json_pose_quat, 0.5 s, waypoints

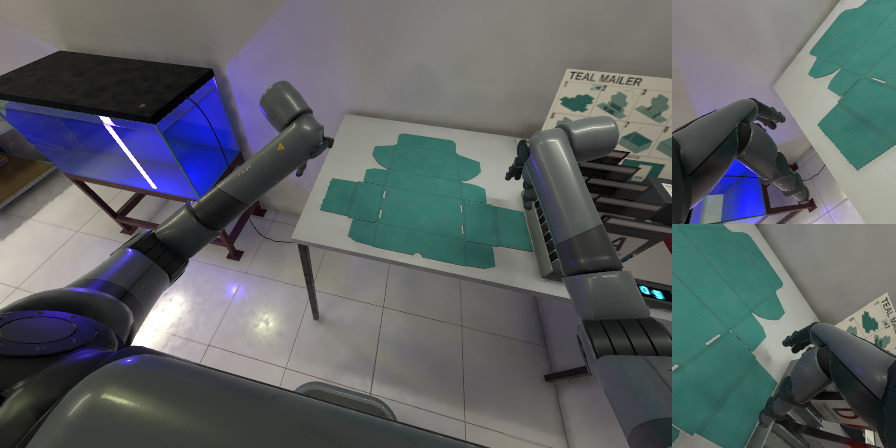R 701 -337 891, -8 -21 -97, 99 7 -10, 96, tips 17 -13 122, 29 106 123, 6 107 125, -18 107 121. L 646 215 936, 5 17 -98, -99 10 -3, 96, tips 17 13 122, 29 -106 123, 6 -107 125, -18 -107 121. Base. Camera 123 18 1369, 59 14 -79, 23 -97 0
{"right": {"position": [0.701, -0.337, 0.891], "rotation": [0.041, 0.674, 0.730, -0.107], "gripper": 0.096, "thumb": [0.017, -0.013, 0.122], "index": [0.029, 0.106, 0.123], "middle": [0.006, 0.107, 0.125], "ring": [-0.018, 0.107, 0.121]}, "left": {"position": [0.646, 0.215, 0.936], "rotation": [0.075, -0.668, 0.739, 0.049], "gripper": 0.096, "thumb": [0.017, 0.013, 0.122], "index": [0.029, -0.106, 0.123], "middle": [0.006, -0.107, 0.125], "ring": [-0.018, -0.107, 0.121]}, "base": [0.000, 0.000, 0.000]}

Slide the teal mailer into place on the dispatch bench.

{"right": {"position": [0.702, -0.341, 0.839], "rotation": [0.047, 0.672, 0.731, -0.107], "index": [0.029, 0.106, 0.124]}, "left": {"position": [0.699, 0.124, 0.916], "rotation": [0.061, -0.659, 0.746, 0.082]}}
